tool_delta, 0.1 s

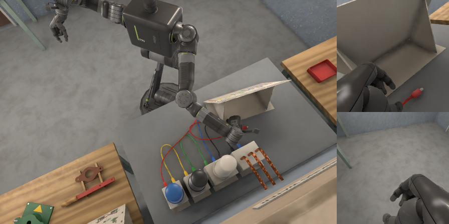R -658 880 874, 16 82 -55, -95 27 14, 16, tips 15 25 124, 15 69 126, 7 44 74, -10 40 66, -22 39 60. L 336 1152 425, 35 93 5, 1 5 -100, 16, tips 15 -25 124, 15 -68 125, 6 -43 75, -10 -40 66, -21 -39 59. Base. Camera 2089, -6 91 41, 100 6 0

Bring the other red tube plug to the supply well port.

R500500500500500500501t500500500i500500500m500500500l500500500 L501497513496504481501t500500500i500500500m500500500r500500500l501500500 B500500500
